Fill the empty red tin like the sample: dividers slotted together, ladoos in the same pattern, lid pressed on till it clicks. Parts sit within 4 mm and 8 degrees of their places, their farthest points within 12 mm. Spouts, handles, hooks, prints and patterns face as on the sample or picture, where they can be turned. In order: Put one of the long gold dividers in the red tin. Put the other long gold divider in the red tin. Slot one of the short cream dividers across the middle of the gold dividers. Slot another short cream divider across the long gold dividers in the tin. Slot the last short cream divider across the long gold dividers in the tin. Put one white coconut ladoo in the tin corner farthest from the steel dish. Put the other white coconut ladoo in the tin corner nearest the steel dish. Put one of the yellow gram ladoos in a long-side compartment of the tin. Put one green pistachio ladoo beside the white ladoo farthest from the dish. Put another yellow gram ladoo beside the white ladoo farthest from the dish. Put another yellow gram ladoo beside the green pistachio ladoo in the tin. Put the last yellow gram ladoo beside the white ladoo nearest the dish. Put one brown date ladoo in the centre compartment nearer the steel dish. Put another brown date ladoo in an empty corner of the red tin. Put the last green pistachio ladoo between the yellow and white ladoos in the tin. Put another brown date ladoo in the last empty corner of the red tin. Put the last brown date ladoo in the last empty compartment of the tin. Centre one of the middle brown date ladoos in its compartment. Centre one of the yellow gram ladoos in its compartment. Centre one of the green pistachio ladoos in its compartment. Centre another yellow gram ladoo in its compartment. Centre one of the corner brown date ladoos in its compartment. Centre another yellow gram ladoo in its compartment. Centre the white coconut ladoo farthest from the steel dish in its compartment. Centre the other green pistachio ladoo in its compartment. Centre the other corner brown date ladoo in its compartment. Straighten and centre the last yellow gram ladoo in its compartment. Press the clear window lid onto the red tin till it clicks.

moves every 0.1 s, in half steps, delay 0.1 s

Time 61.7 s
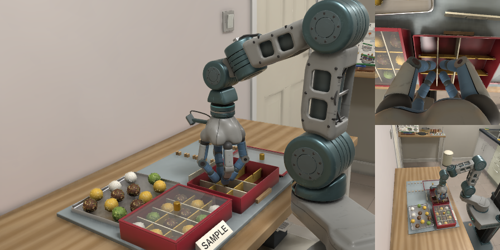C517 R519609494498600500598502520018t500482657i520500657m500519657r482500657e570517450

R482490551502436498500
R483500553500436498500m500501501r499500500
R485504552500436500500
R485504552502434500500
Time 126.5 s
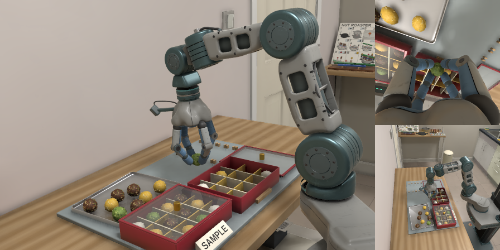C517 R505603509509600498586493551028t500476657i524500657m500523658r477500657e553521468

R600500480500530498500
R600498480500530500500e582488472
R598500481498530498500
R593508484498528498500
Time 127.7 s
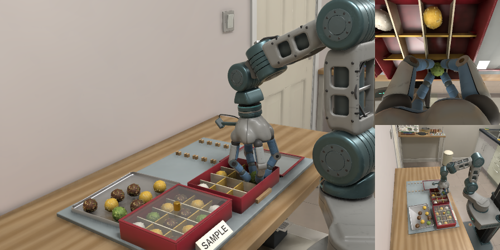C517 R541614501509599494598493516028t500476657i524500657m500523658r477500657e579517458

Rt500503499i494500498m500493497r506500498
Rt500501499i498500499m500498499r502500499
Rt500499500i501500500m500501500r499500500
Rt500498500i502500500m500502500r498500500
R502498498
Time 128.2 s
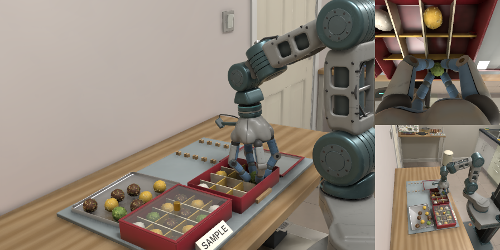C517 R541614501508599494598493516029t500476657i524500657m500524658r476500657e579517458

R502480498
R496460499
R469452501502498500500m500501500r499500500
R437460502504496501500m500502500r499500500
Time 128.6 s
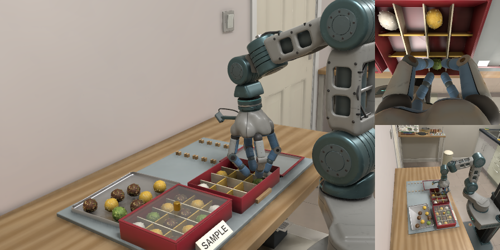C517 R540609501508599494598493516032t500474657i525500657m500525658r475500657e580517457

R404478501504494501500i501500500
R385492500506494501500t500499500m500501500
R378502502509494502500r499500500
R377502500509494502500
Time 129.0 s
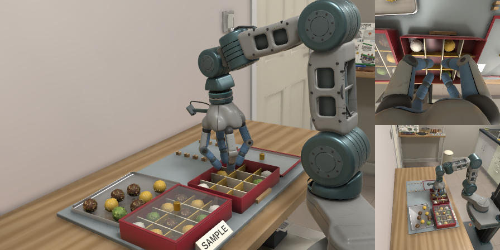C517 R519605502508600499598492519034t500474657i526500657m500527658r474500657e570517459

R377502500509492502500e414514521
R377502500509492502500
R384504501509492502500
R392502501509494504500
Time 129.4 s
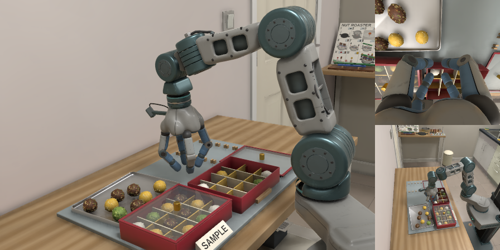C517 R493605502507600505597492524034t500473657i526500657m500527658r473500657e551520464

R418502501507496503500
R449500501505496503500
R474500502
R488500501
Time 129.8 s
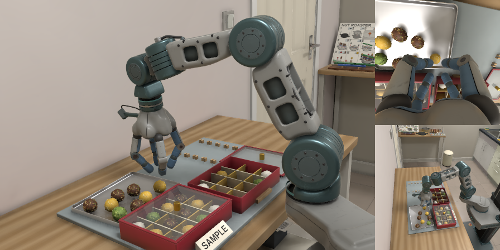C517 R478606503505599509596492527034t500473657i526500657m500527658r473500657e536524464

hold
hold
hold
R500514502
R500528500
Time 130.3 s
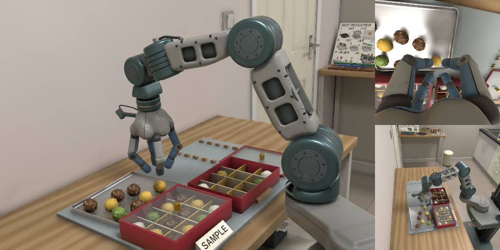C517 R477606503505599509596493527034t500473657i526500657m500527658r473500657e535524464

R500534500
R500534500
R500532500
R500530500
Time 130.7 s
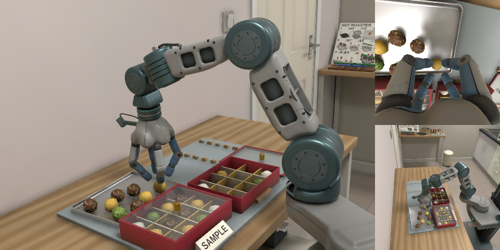C517 R477612503505599509596493527034t500473657i526500657m500527658r473500657e534525465

R500528500
R500526500
hold
R502504500
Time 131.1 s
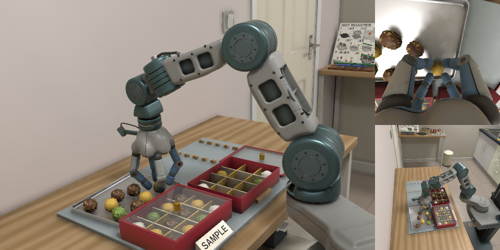C517 R476618503505599509596493527034t500473657i526500657m500527658r473500657e532526466

hold
hold
Rt500504500i496500500m500495500r504500500
hold
Rt500504500i496500500m500495500r504500500
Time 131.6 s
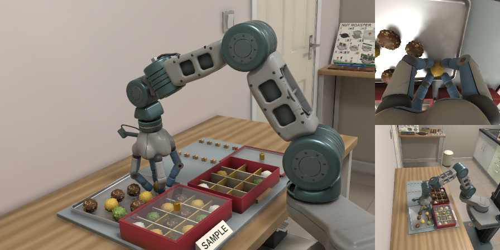C517 R477619503505599509596493527032t500474657i526500657m500526658r474500657e532526466

Rt500501500i498500500m500497499r501500500
Rt500503498i494500497m500493496r506500497
Rt500506497i491500496m500490495r509500496
hold
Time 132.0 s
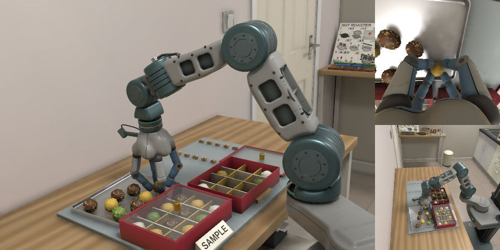C517 R477619503505599509596493527028t500476657i524500657m500523658r476500657e532526466

Rt500505498
R500496500
R500480500
R500460500
R500446500
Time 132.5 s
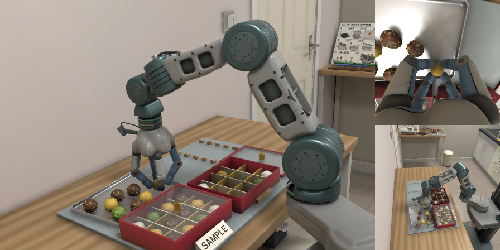C517 R477616503505599509596493527028t500476657i523500657m500523657r477500657e533526466

R504444501
R526450507500502498500
R554460515500504498500
R581476523500506500500
